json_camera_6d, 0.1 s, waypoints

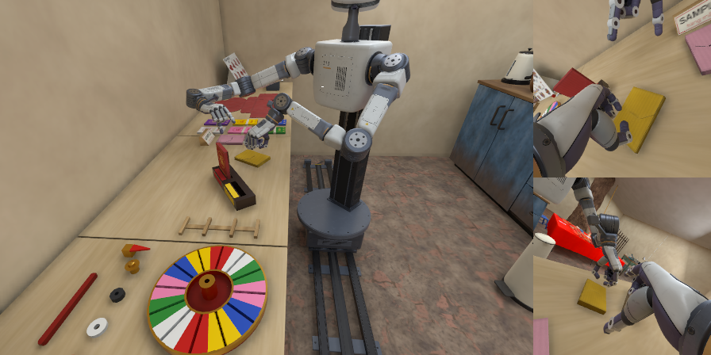R -173 -224 1099, 47 88 9, 58 -23 -79, 72, tips 15 -12 123, 15 106 123, 6 44 74, -10 40 66, -21 39 60. L -44 -117 1068, -5 85 52, 94 -14 32, 12, tips 18 -28 106, 17 -66 108, 7 -44 75, -9 -40 66, -21 -39 59. Base. Camera 525, -4 -84 -54
{"right": {"position": [-0.173, -0.224, 1.099], "rotation": [0.667, -0.425, 0.612, 0.575, -0.229, -0.785], "gripper": 0.072, "thumb": [0.015, -0.012, 0.123], "index": [0.015, 0.106, 0.123], "middle": [0.006, 0.044, 0.074], "ring": [-0.010, 0.040, 0.066], "little": [-0.021, 0.039, 0.060]}, "left": {"position": [-0.044, -0.117, 1.068], "rotation": [-0.350, -0.500, 0.792, 0.935, -0.141, 0.324], "gripper": 0.012, "thumb": [0.018, -0.028, 0.106], "index": [0.017, -0.066, 0.108], "middle": [0.007, -0.044, 0.075], "ring": [-0.009, -0.040, 0.066], "little": [-0.021, -0.039, 0.059]}, "base": [0.000, 0.000, 0.000]}

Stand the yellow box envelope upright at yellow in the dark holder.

{"right": {"position": [-0.177, -0.236, 1.095], "rotation": [0.593, -0.453, 0.666, 0.591, -0.317, -0.742], "gripper": 0.072, "thumb": [0.014, -0.012, 0.123], "index": [0.015, 0.105, 0.124], "middle": [0.006, 0.044, 0.074], "ring": [-0.010, 0.040, 0.065], "little": [-0.021, 0.039, 0.060]}, "left": {"position": [-0.057, -0.120, 1.072], "rotation": [-0.622, -0.404, 0.671, 0.783, -0.328, 0.529], "gripper": 0.012, "thumb": [0.018, -0.028, 0.106], "index": [0.017, -0.066, 0.108], "middle": [0.007, -0.044, 0.075], "ring": [-0.009, -0.040, 0.066], "little": [-0.021, -0.039, 0.059]}, "base": [0.000, 0.000, 0.000]}
